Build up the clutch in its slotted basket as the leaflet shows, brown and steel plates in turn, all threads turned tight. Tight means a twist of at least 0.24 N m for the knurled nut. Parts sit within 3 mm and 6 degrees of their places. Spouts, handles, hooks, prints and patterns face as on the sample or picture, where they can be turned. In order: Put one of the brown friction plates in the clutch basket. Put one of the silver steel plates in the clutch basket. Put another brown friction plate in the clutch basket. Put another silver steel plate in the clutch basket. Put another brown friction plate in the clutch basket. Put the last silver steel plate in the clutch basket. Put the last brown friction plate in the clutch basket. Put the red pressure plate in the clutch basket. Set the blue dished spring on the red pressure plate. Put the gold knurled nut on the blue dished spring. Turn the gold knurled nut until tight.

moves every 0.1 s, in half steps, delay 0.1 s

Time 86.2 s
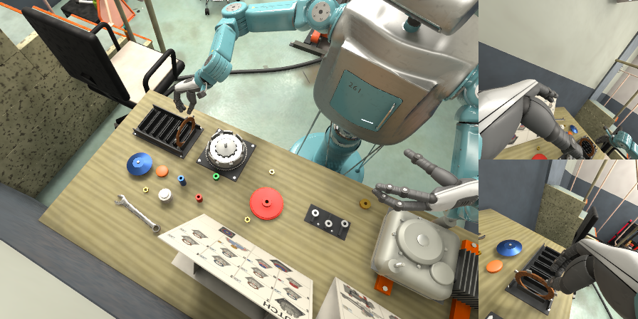C563 R449699400486595471412501547012t515533625i524560625m506560626e493665472 L577628310430526566570507571096t515512623i521394624m504394625e653685311

hold
hold
hold
R500506497501500502500
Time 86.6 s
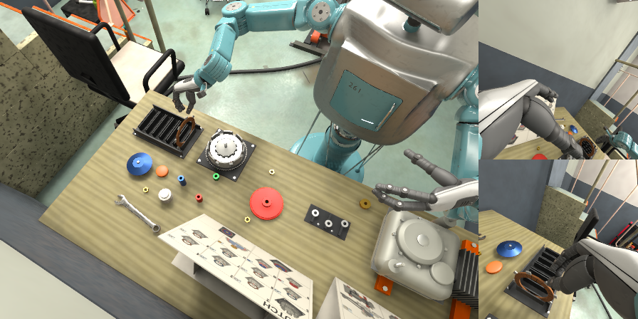C563 R448699400486595471411501546012t515533625i524560625m506560626e493665473 L577628310430526566570507571096t515512623i521394624m504394625e653685311

R499514496
R496526495498500501500
R494534492
R494536492
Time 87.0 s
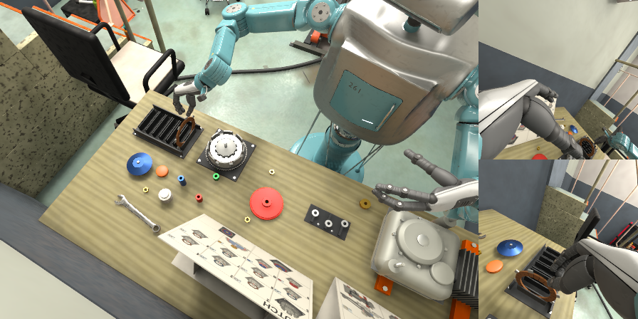C563 R448703399485595471411500546012t515533625i524560625m506560626e494666472 L577628310430526566570507571096t515512623i521394624m504394625e653685311

R495536491
R495530491
R496526493t500504500i500498501m500497500
R498518494t500506500i500496501m500495500
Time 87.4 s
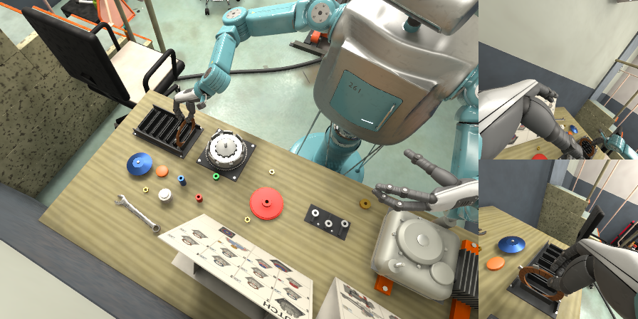C563 R446710397485594471411500546012t515533625i524560625m506560626e494669471 L577628310430526566570507571096t515512623i521394624m504394625e653685311

R499512496t500506500i500495500m500494500
Rt500506500i500493500m500494500
Rt500503499i500496499m500499499
Rt502516493i498492496m499493495
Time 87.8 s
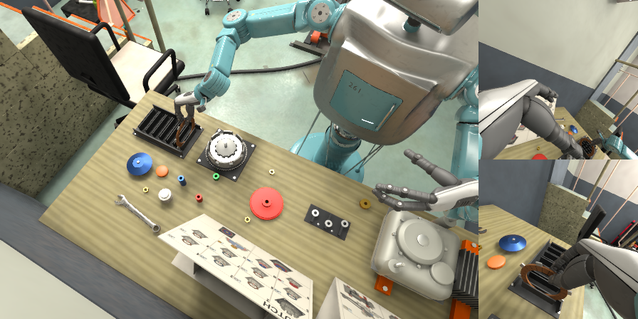C563 R446712397485594471411500546001t515539625i524555627m507554626e495671470 L577628310430526566570507571096t515512623i521394624m504394625e653685311

Rt504531484i496486492m499486491
Rt506539477i495481490m498482489
hold
Rm495482490
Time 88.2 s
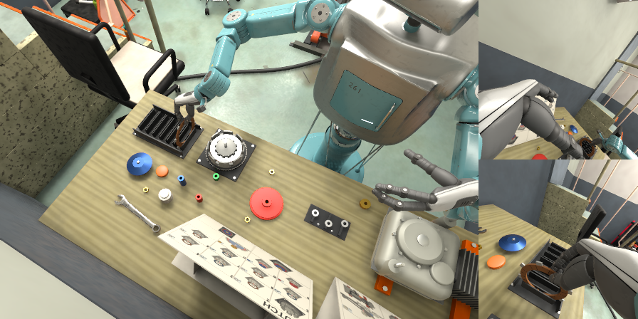C563 R446712397485595471411500546000t516541624i525553625m509554624e495671470 L577628310430526566570507571096t515512623i521394624m504394625e653685311

R500496500
R500490500i493482491
R500476500498500501500
R500462500e494482502
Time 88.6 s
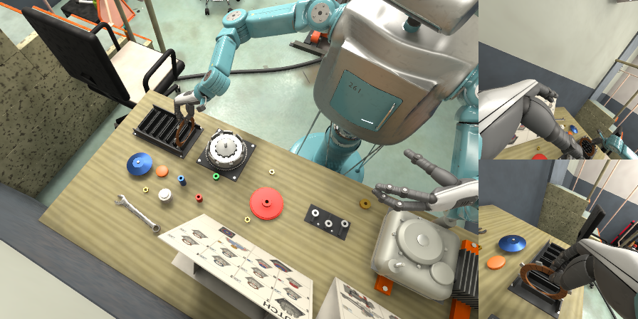C563 R446710397485594471412500547000t516541624i526553625m508554625e494671470 L576628310430526566570507571096t515512623i521394624m504394625e653685311

R500446500497500503500e492476506
R501428502491500505500
R500414503484500509500
R503406503478500511500
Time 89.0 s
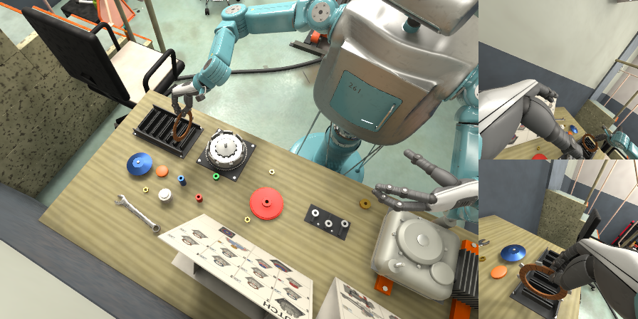C563 R446698397482592467412499547000t516541624i525553625m508554625e493666471 L576628310430526566570507571096t515512623i521394624m504394625e653686311

R505406503475500511500
R507416502472500508500
R511438501475502498500
R516462500478504487500
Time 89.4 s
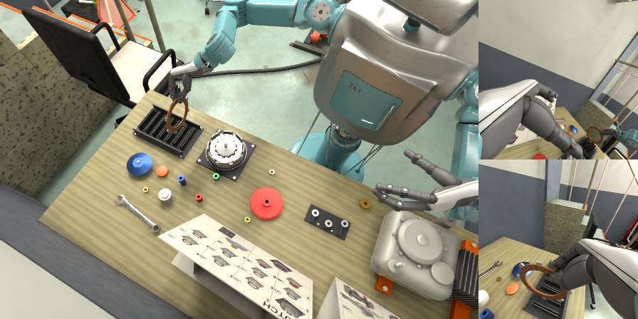C563 R447679397476583450412503547000t516541624i525553625m508554625e494659477 L577628310430526566570507571096t515512623i521394624m504394625e653685311

R520482499481504477500
R521496497481504472500
R524508498483506467500e502486509
R526516496484506466500e503490510
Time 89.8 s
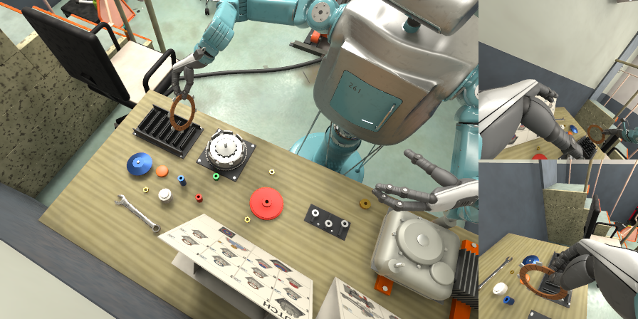C563 R452676396488579439416524548000t516541624i525553625m508554625e494657480 L577628310430526566570507571096t515512623i521394624m504394625e653685311

R526520499484504466500
R526528499483504465500
R524534498483504465500
R526538496483504467500
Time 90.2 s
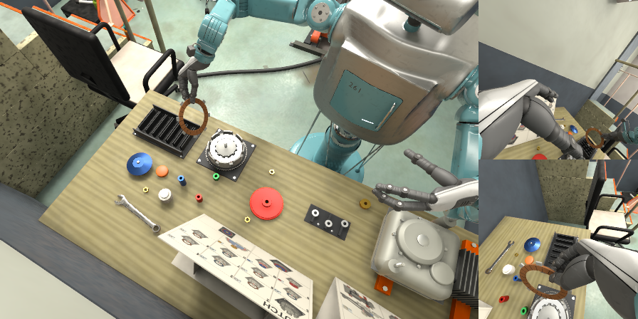C563 R458680395505572431427550546000t516541624i525553625m508554625e495654483 L577628310430526566570507571096t515512623i521394624m504394625e653685311

R527540498483506467500
R527540498484506466500
R527544498484504466500
R526548496484504466500
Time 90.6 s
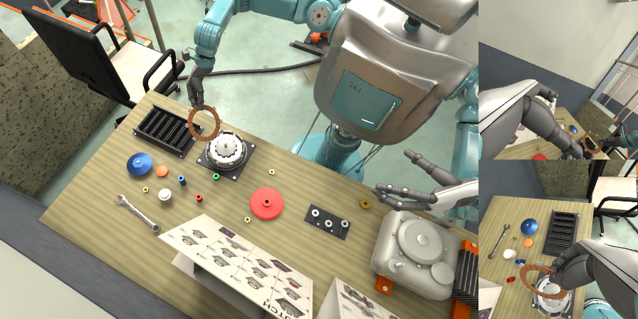C563 R464688394519560422444572542000t516541624i525553625m508554625e497652487 L577628310430526566570507571096t515512623i521394624m504394625e653685311

R526552499484506466500
R527560498483506467500
R527566498483504467500
R527572498484504466500
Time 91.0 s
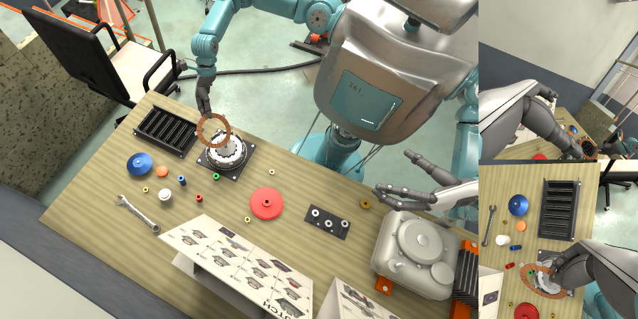C563 R470700393528544415465587534000t516541624i525553625m508554625e499649490 L577628310430526566570507571096t515512623i521394624m504394625e653685311

R526568496484504469500
R523562496487504472500
R517546499490504479500
R513528500495502488500
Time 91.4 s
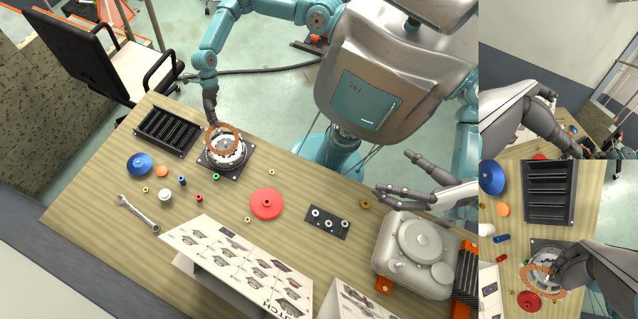C563 R476713392534528410486596525000t516541624i525553625m508554625e499654490 L577628310430526566570507571096t515512623i521394624m504394625e653685311

R507514499498500494500
R504506499497500497500
R500504500499500498500
hold
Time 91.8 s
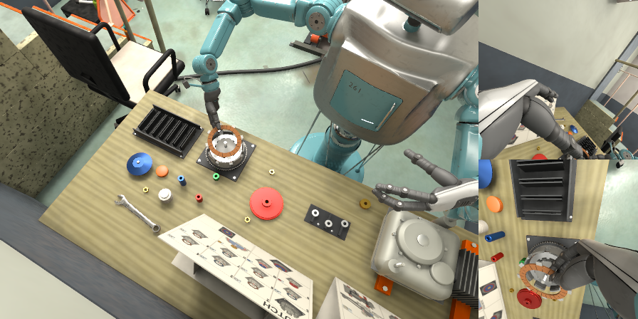C563 R477716392534525409491597523000t516541624i525553625m508554625e500657490 L577628310430526566570507571096t515512623i521394624m504394625e653685311

R500500500
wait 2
R500504497503500497500t506537478i494481491m497481489
R500510497506498498500
R499518496507498496500
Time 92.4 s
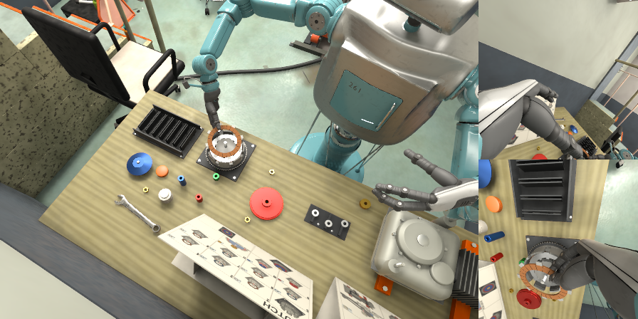C563 R477716392535525410491597524000t516541624i525554625m507554625e500658489 L577628310430526566570507571096t515512623i521394624m504394625e653685311

R500522494507498496500
R502522496505498496500
R502518499
R500512500
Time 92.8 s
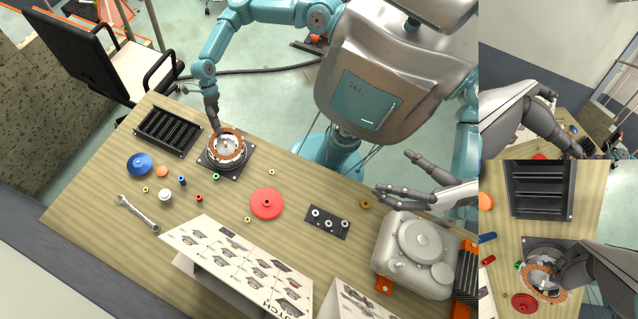C563 R477720391537528412493596528000t516542624i523554625m506553625e499664487 L577628310430526566570507571096t515512623i521394624m504394625e653685311

R500508500
R500504500
hold
hold
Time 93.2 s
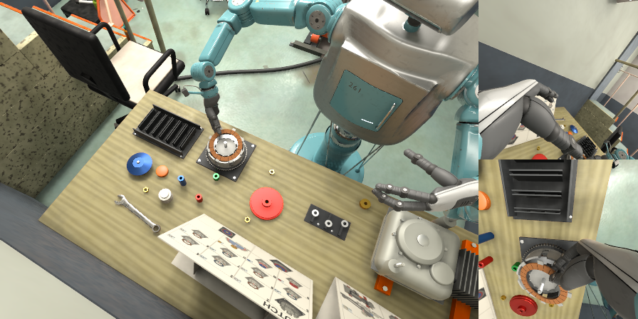C563 R477722391537528412494596528000t516542624i523554625m506553625e500665486 L577628310430526566570507571096t515512623i521394624m504394625e653685311

R500498500511500504500t504529485i497484493m499486492
R501498502521500506500t501510496i499494498m500495498
R501494502528500508500t500499500i501500500m501500500
R500492503531498508500t501499500i501501500m501501500
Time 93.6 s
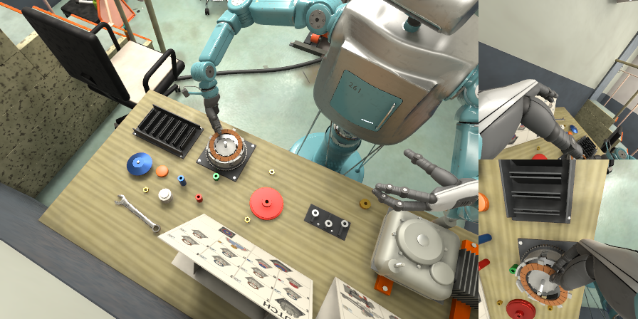C563 R477722391536536414491593535000t515541624i521555626m504553625e499665485 L577628310430526566570507571096t515512623i521394624m504394625e653685311

R497490505532498510500t501499500i500502500m500502500
R498492507532500510500t500499499i500502499m500502499
R498492507532500510500t500495499i500505499m500506499
R497492508532500510500t500487500i500511499m500512499
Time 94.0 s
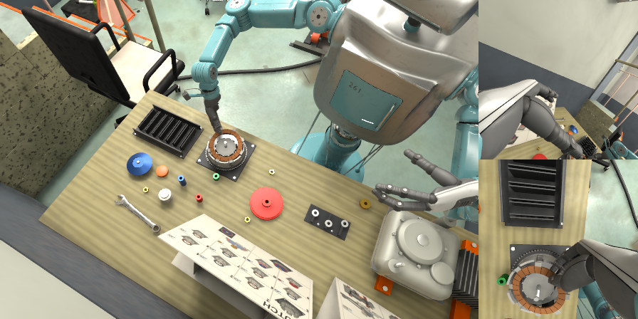C563 R477721393534556424485582555003t516538624i523557626m506556625e497666480 L577628310430526566570507571096t515512623i521394624m504394625e653685311

R497494508529500509500t500489501i501509500
R498496507526500509500m501506501
R498496504518500506500m501501501
R501498502510500502500
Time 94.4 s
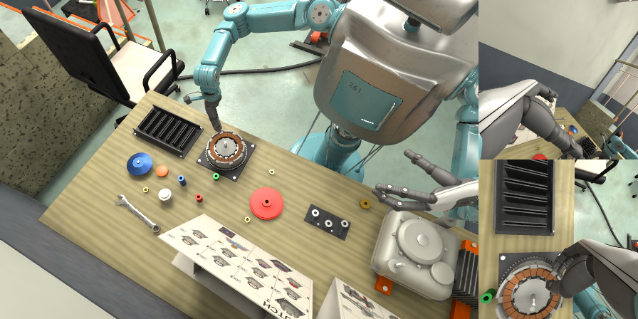C563 R476721395529573438480568571025t516527624i523567625m506567625e495668474 L577628310430526566570507571096t515512623i521394624m504394625e653685311

R500498500m500499500
Rt499500500
hold
hold
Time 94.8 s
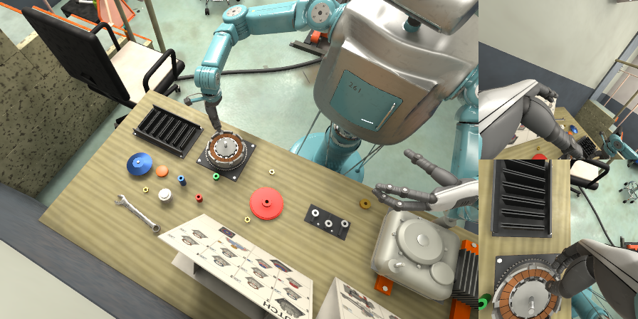C563 R476720396528576442479564574026t515526624i524567625m507567625e494668472 L577628310430526566570507571096t515512623i521394624m504394625e653685311

R503496497500496500500t500494500i500506500m500506500 L506500495
R506492492500492503500t500489500i500511500m500512500 L514500488
R510482484499484508500t500488500i500511500m500512500 L524500479
R515472477498476513500 L535500473
R518464472496470514500 L541500468
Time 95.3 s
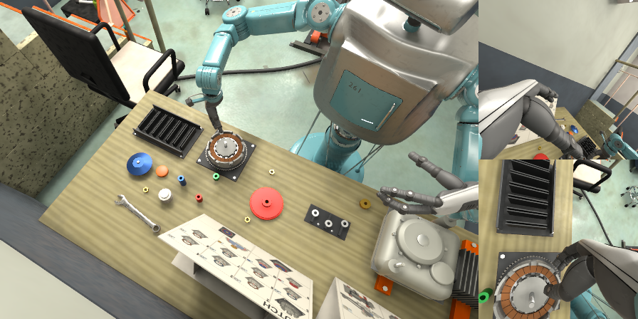C563 R477719394529577443473564572045t515517624i524577625m507577625e494668471 L579628307430526566570507571096t515512623i521394624m504394625e655685311

R520460467496466514500 L541500468
R521458466497464515500 L530500474
R523456465497464515500 L518500484
R523456465497466515500 L508500494
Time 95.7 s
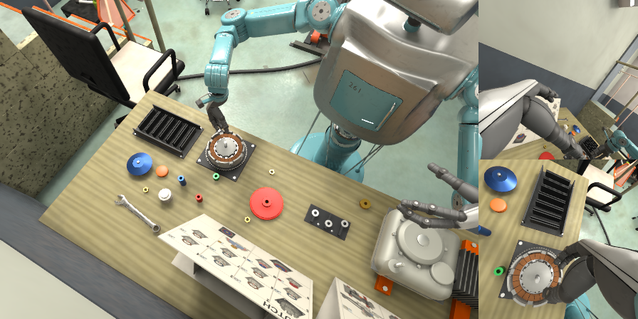C563 R481710388534579449450561561051t515514624i524579625m507580625e493668467 L587628301430526566570507571096t515512623i521394624m504394625e659684310

R520458465497466515500
R521458466497464515500
R523460465496464517500 L500500500
R523466465496464517500
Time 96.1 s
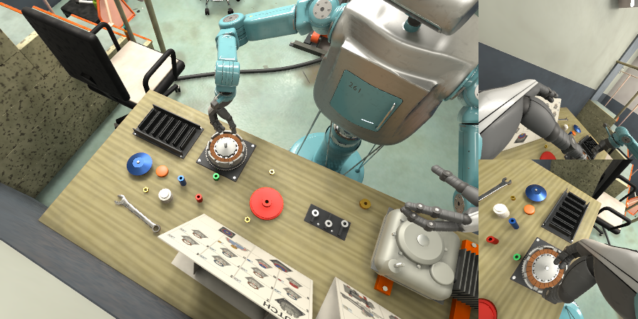C563 R486701381537582456429555545051t515514624i524579625m507580625e491667460 L588628300430526566570507571096t515512623i521394624m504394625e660684310

R523474465497464515500
R523484465497464515500
R523492465496464514500
R523498465495466515500
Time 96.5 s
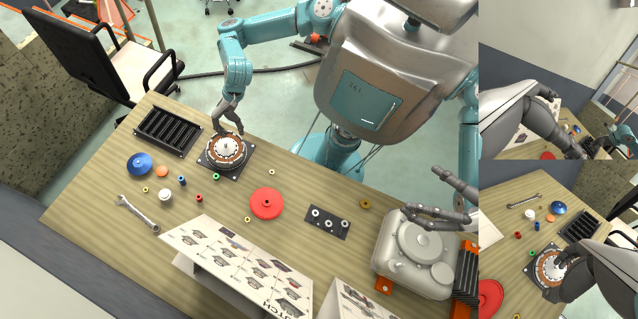C563 R491696374537586465414547522051t515514624i524579625m507580625e490667454 L588628300430526566570507571096t515512623i521394624m504394625e660684310

R524502466496466517500e499498480
R524502466497464515500
R523502465497464515500
R523504465496464517500
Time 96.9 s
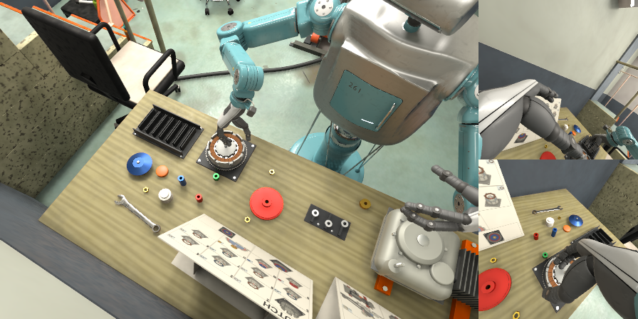C563 R496696367536589472407536498051t515514624i524579625m507580625e490667449 L588628300430526566570507571096t515512623i521394624m504394625e660684310

R524504466496464517500
R524502466496466514500
R524502466496466514500
R524504466496464517500
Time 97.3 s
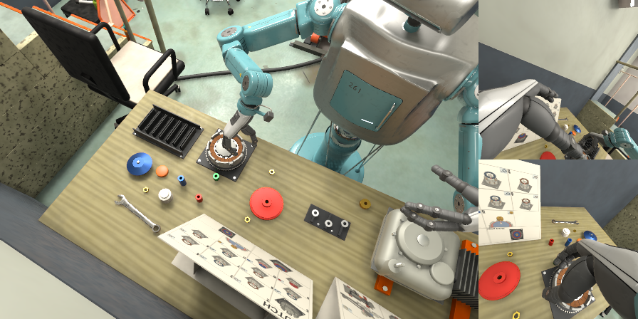C563 R501697360532592478407525472051t515514624i524579625m507580625e491668445 L588628300430526566570507571096t515512623i521394624m504394625e660684310

R524504466496464517500
R523504465497464515500
R523508465497466515500
R524518466496466517500
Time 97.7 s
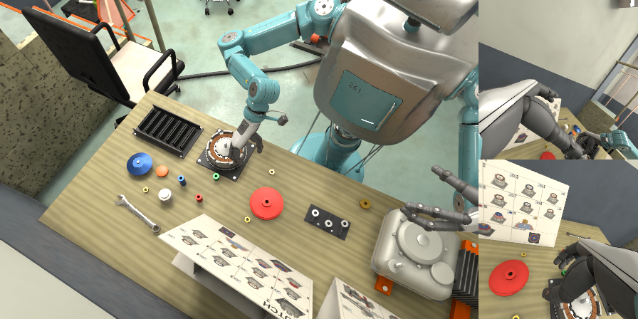C563 R506698353526595484416514448051t515514624i524579625m507580625e492669440 L588628300430526566570507571096t515512623i521394624m504394625e660684310

R525528468496464517500
R525538468497464515500
R524544466496464514500e507512489
R524548466496466514500
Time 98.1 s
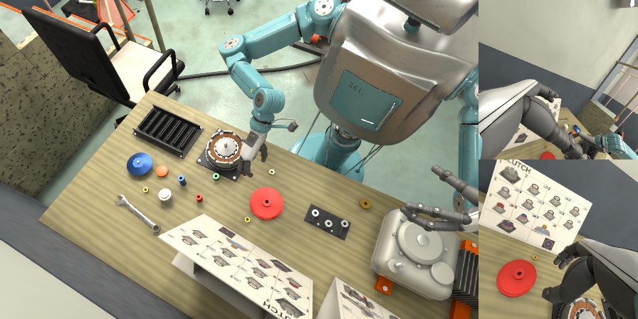C563 R511703346518598487431503428051t515514624i524579625m507580625e493672437 L588628300430526566570507571096t515512623i521394624m504394625e660684310

R522548468496466517500
R525548468496464517500
R525548468496464517500
R525548468497464515500
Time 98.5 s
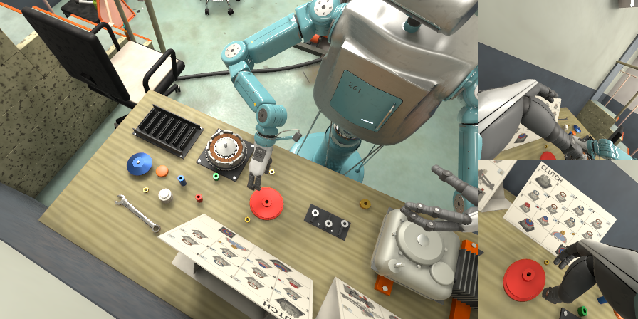C563 R516713339509599488452494413051t515514624i524579625m507580625e495675434 L588628300430526566570507571096t515512623i521394624m504394625e660684310

R524548469497466515500
R522544471496468514500
R519538476496474511500
R513524484498482507500
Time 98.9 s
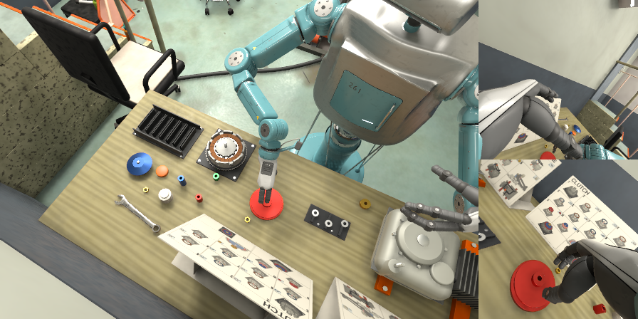C563 R520723332501599488476488404051t515514624i524579625m507580625e498679430 L588628300430526566570507571096t515512623i521394624m504394625e660684310

R506514492498490504500
R503506495498494501500
R503504497
hold
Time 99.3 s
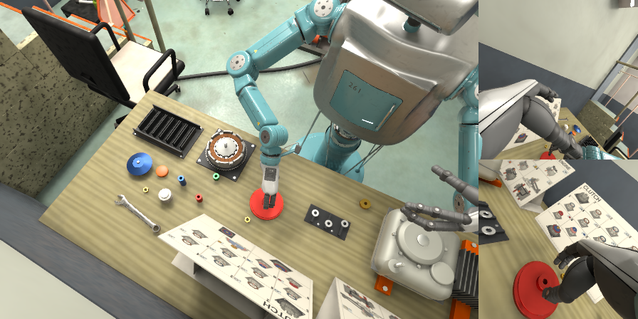C563 R522727330499599486486486402051t515514624i524579625m507580625e499680428 L588628300430526566570507571096t515512623i521394624m504394625e660684310

hold
R500500500
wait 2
R499504498503500500500
R497510497507500502500
R495520494513500500500
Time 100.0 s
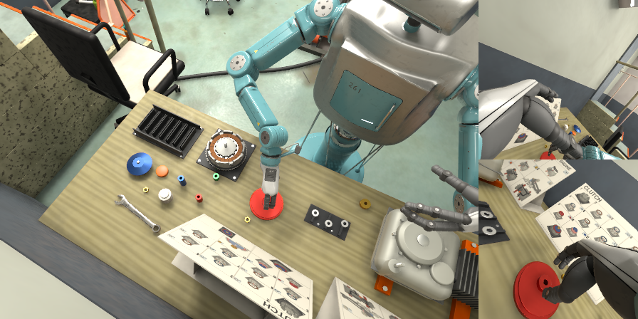C563 R522728330499599487486487402051t515514624i524579625m507580625e499680428 L588628300430526566570507571096t515512623i521394624m504394625e660684310

R492528491517500499500t500503500i500498500m500497500
R495532491514500498500t501506499e507492471
R495532494510500499500t500503500e507496478
R496524495506500500500t500506499i500497500m500497499
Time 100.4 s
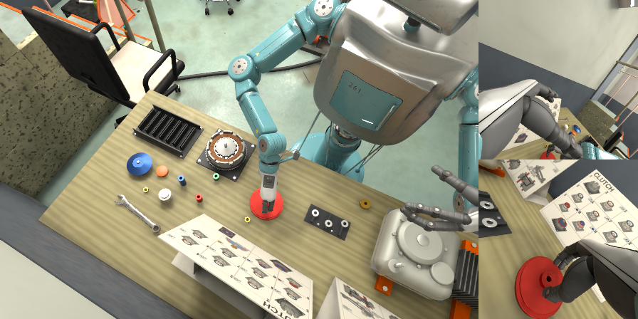C563 R521733328499600497487497401047t515516624i524578625m507578625e501679423 L588628300430526566570507571096t515512623i521394624m504394625e660684310

R499520498t500499500i500499500m500499500
R500514500
R500508500m500501500
R500504500
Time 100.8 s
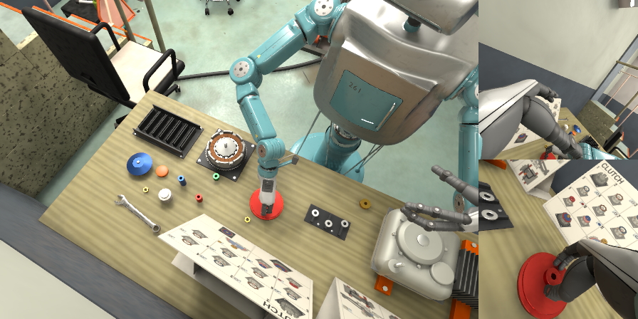C563 R521737328499600500487500401043t515518624i524576625m507576625e502680421 L588628300430526566570507571096t515512623i521394624m504394625e660684310

Rt500499501
Rt500502500i500498500m500497500
Rt500504500i500496500m500496500
Rt500505500i500496500m500496500
Ri500496500m500496500
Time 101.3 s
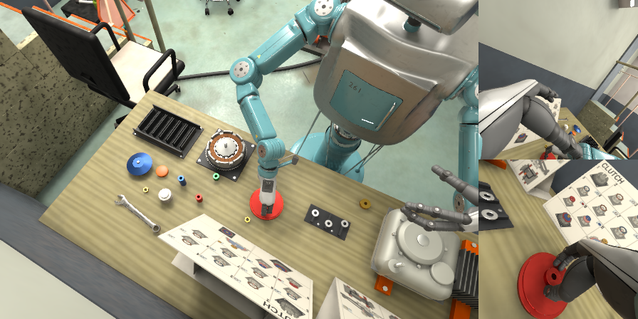C563 R521737328499600500487500401042t515518624i524575625m507574625e502680421 L588628300430526566570507571096t515512623i521394624m504394625e660684310

R498504501500500500500i500496500m500496500
Rt500504500i500496500m500496500
Rt500505500i500496500m500496500
Ri500496500m500496500
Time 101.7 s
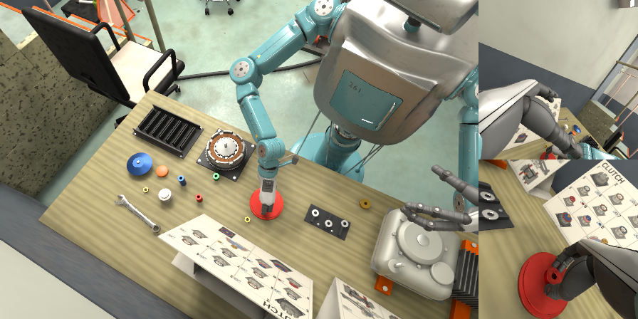C563 R521737328499600500487500401034t515520624i524570625m507569625e502680421 L588628300430526566570507571096t515512623i521394624m504394625e660684310

R499504498t500505500i500496500m500496500
Ri500499500m500499500
Rt501513498i499497499m500496499
Rt502521495i499493498m499493497
Rt502523494i499492498m499492497
Rt502523493i499489497m499490496
Rt502522494
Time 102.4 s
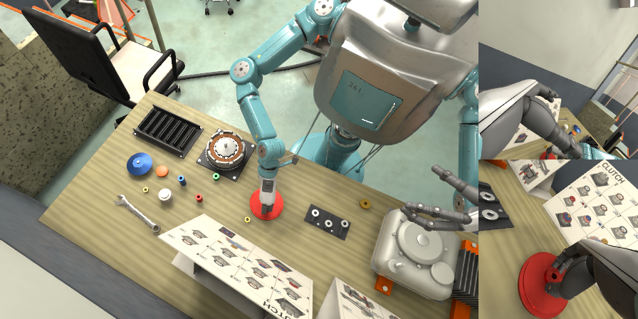C563 R521737328499600500487500401028t515523624i524567625m506566625e502680421 L588628300430526566570507571096t515512623i521394624m504394625e660684310

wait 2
R498500501
R498492501
R500476500t502519495i499491498m500491497
R500454500t502517496i499492498m500492497
R497438503t502519495i499491497m500491497
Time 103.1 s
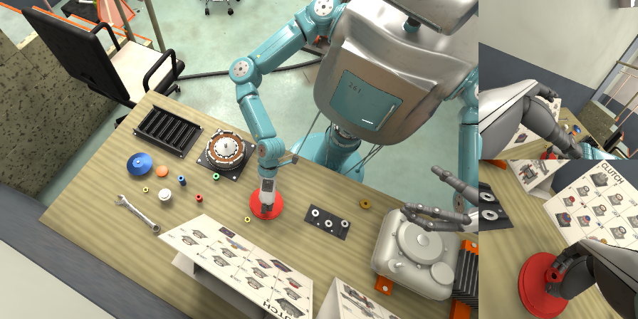C563 R521736328499600500487500401028t514524624i524567625m506566625e502679421 L588628300430526566570507571096t515512623i521394624m504394625e660684310

R492430509t502521494i498489497
R484428521t502522494m500490496
R476430536
R465436551
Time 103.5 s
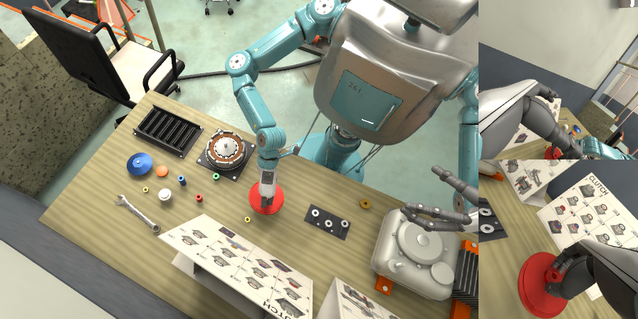C563 R519722330499600500487499401028t515524624i524567625m506566625e498673424 L588628300430526566570507571096t515512623i521394624m504394625e660684310

R457442558e468462561
R452452564e472462569
R451460568
R449468573
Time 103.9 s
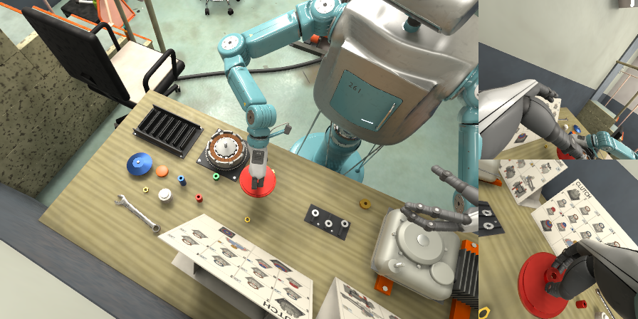C563 R511710342499600499487499401028t515524624i523567625m507566625e491666436 L588628300430526566570507571096t515512623i521394624m504394625e660684310

R446476575
R444484576
R446492575
R446502575
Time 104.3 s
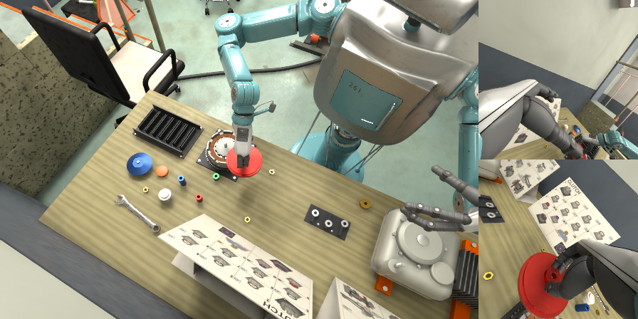C563 R499705358499600499487499401028t515524624i523567625m507566625e489661453 L588628300430526566570507571096t515512623i521394624m504394625e660684310

R447512574
R451518566
R457518555
R472514537
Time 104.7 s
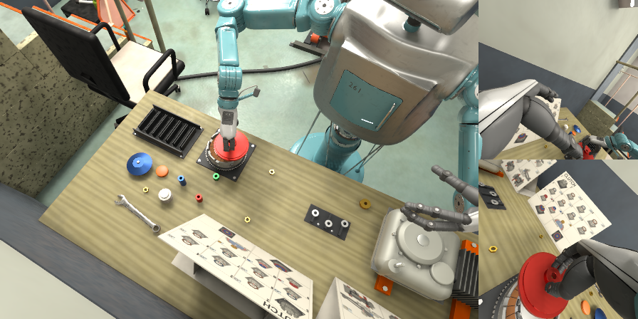C563 R488707373499600499487499401028t515524624i523567625m507566625e491657469 L588628300430526566570507571096t515512623i521394624m504394625e660684310

R485508523
R493502511
R497500505
R498500501
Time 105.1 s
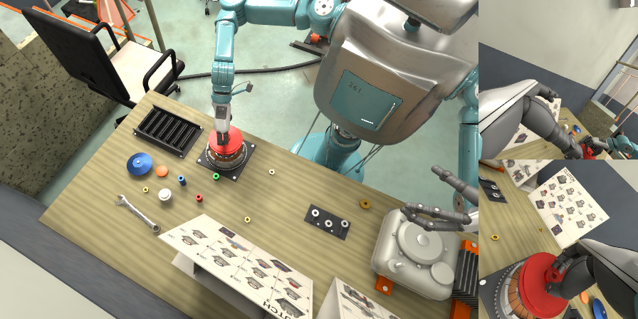C563 R484709379499600500487499401028t515524624i523567625m507566625e492656474 L588628300430526566570507571096t515512623i521394624m504394625e660684310

hold
hold
R500504500502500499500
R502508499
R502516499
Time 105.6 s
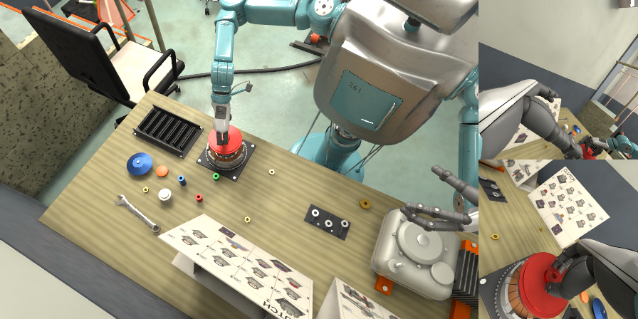C563 R483709379500600500487500401028t515524624i523567625m507566625e492656474 L588628300430526566570507571096t515512623i521394624m504394625e660684310

R500524497
R499528498
R500526500
R501524502
